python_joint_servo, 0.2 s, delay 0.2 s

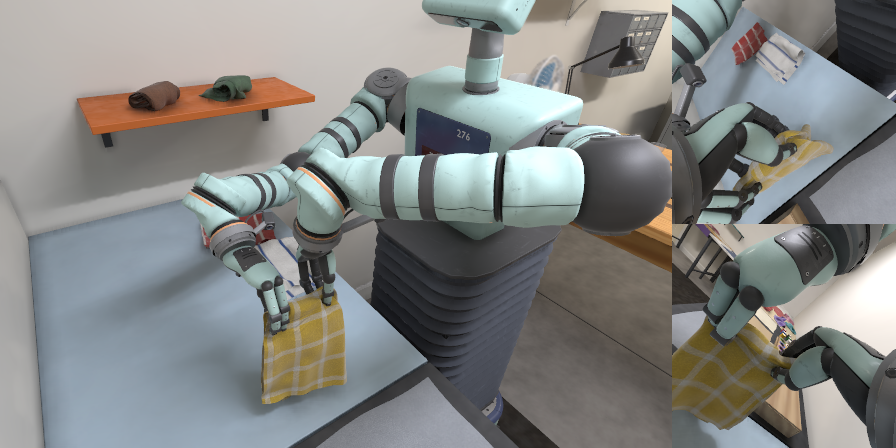R joints 73 4 -19 54 104 -86 -29, 575 129 991, -1 40 -92, 0 92 40, 1, tips 14 35 103, 17 49 105, 3 48 104. L joints 107 56 -93 96 136 -78 -11, 494 128 995, -1 40 -92, 0 92 40, 0, tips 14 -35 102, 18 -49 104, 4 -48 104. Torso joints 235. Base. Camera 747 502 1414, -49 -69 -53, -82 57 3
right.servo_j([1.279, 0.074, -0.338, 0.934, 1.809, -1.494, -0.509])
right.gripper.move(0.001)
right.move_thumb(0.014, 0.035, 0.103)
right.move_index(0.017, 0.049, 0.105)
right.move_middle(0.003, 0.048, 0.104)
left.servo_j([1.862, 0.979, -1.629, 1.682, 2.368, -1.358, -0.200])
left.gripper.move(0.000)
left.move_thumb(0.014, -0.035, 0.102)
left.move_index(0.018, -0.049, 0.104)
left.move_middle(0.004, -0.048, 0.104)
torso.move(0.235)
base.move(0.000, 0.000, 0.000)

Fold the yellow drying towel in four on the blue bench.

right.servo_j([1.289, 0.070, -0.332, 0.904, 1.814, -1.493, -0.528])
right.gripper.move(0.000)
right.move_thumb(0.015, 0.048, 0.097)
right.move_index(0.017, 0.038, 0.100)
right.move_middle(0.003, 0.045, 0.102)
left.servo_j([1.856, 0.970, -1.629, 1.663, 2.373, -1.362, -0.211])
left.move_thumb(0.015, -0.048, 0.097)
left.move_index(0.017, -0.040, 0.101)
left.move_middle(0.004, -0.044, 0.102)
base.move(-0.086, 0.000, -0.001)
